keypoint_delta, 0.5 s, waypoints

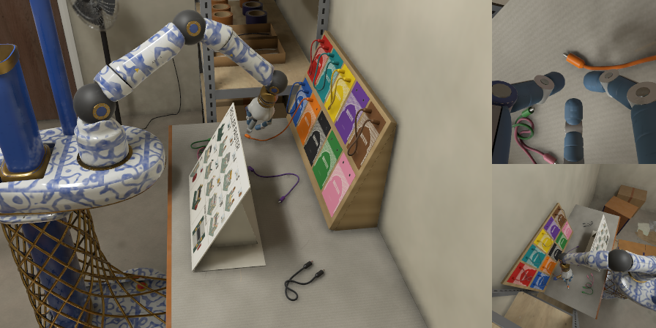R 18 897 1521, -29 87 40, 51 50 -70, 21, tips 0 -18 146, 16 9 147, -16 9 146. Base. Camera 963, 0 57 82, 100 1 0

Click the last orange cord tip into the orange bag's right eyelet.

R503522506482486505483492510t500500500i499500499m501499500 B500500500
